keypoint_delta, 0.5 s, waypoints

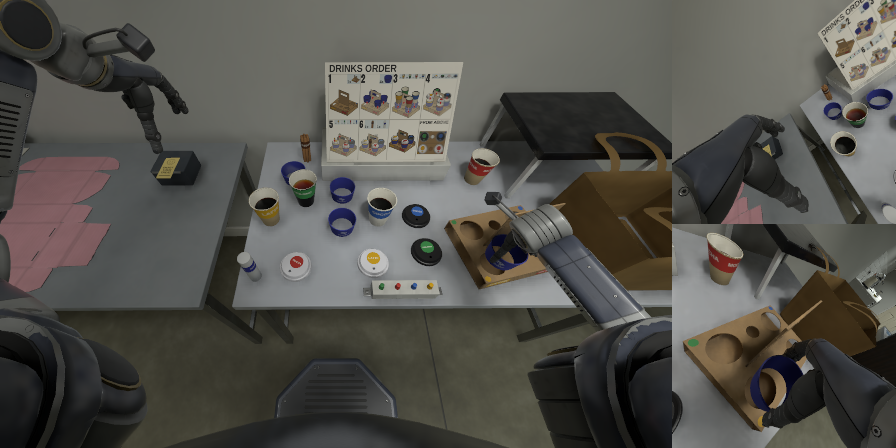R 444 590 316, -1 100 0, 86 1 51, 82, tips 15 -3 125, 24 93 126, 6 94 125, -10 43 56, -22 41 51. L -314 299 422, 0 100 0, 0 0 -100, 96, tips 15 12 123, 23 -106 124, 6 -106 125, -10 -40 66, -21 -39 60. Base. Head 0 56. Camera 721, 0 83 56, 100 0 0

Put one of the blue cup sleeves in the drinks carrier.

R499519500516501508491499492t500513501i499492501m500494500r500500500l500500500 L500500500t500500500i500500500m500500500r500501500l500500500 B500500500
